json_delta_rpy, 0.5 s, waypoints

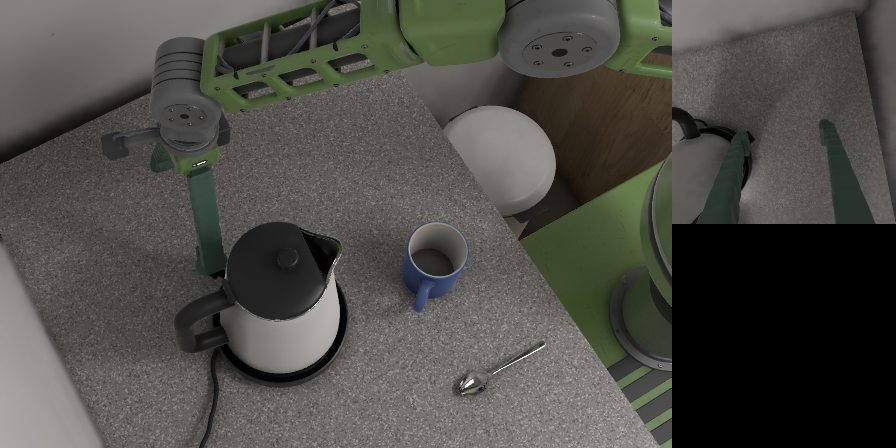R 455 685 52, 1 11 -99, 100 -9 0, 140. Camera -56 811 1299, 30 -22 -93, -51 -86 4

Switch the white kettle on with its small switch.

{"arm": {"position": {"x": 0.5, "y": -0.3, "z": -2.7}, "rotation": {"roll": 0.0, "pitch": -0.2, "yaw": 0.1}}}
